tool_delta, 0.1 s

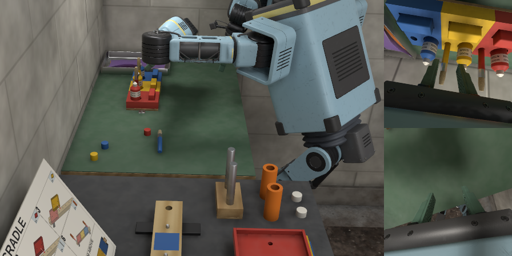R 142 757 1780, -26 97 4, 15 0 99, 54. L -143 781 1814, -68 73 6, -11 -1 -99, 36. Base. Camera 898, 2 50 86, 100 -3 0

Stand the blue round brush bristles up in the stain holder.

R500500500 L498508484507515509500 B500500500
